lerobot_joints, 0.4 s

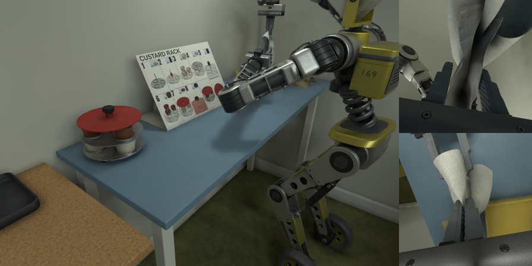R joints 125 18 -96 78 -58 101 -42, 437 -55 302, 0 0 -100, 97 24 0, 2. L joints 50 47 -67 119 36 13 -151, 420 -16 231, 30 -91 30, 95 31 0, 36. Torso joints 349. Base. Camera -344 1077 463, 66 -59 -46, -66 -75 0
{"right_j1.pos": 124.6, "right_j2.pos": 17.8, "right_j3.pos": -96.2, "right_j4.pos": 78.3, "right_j5.pos": -58.5, "right_j6.pos": 101.0, "right_j7.pos": -42.1, "right_grip.pos": 2, "left_j1.pos": 50.0, "left_j2.pos": 46.7, "left_j3.pos": -66.9, "left_j4.pos": 119.2, "left_j5.pos": 35.9, "left_j6.pos": 12.9, "left_j7.pos": -151.5, "left_grip.pos": 33, "t1.pos": 349.5, "forward.pos": 0.0, "left.pos": 0.0, "turn_left.pos": 0.0}

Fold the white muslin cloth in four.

{"right_j1.pos": 124.6, "right_j2.pos": 17.8, "right_j3.pos": -96.2, "right_j4.pos": 78.3, "right_j5.pos": -58.5, "right_j6.pos": 101.0, "right_j7.pos": -42.1, "right_grip.pos": 0, "left_j1.pos": 50.0, "left_j2.pos": 46.7, "left_j3.pos": -66.9, "left_j4.pos": 119.2, "left_j5.pos": 35.9, "left_j6.pos": 12.9, "left_j7.pos": -151.5, "left_grip.pos": 24, "t1.pos": 349.5, "forward.pos": -0.2, "left.pos": 0.0, "turn_left.pos": 0.0}
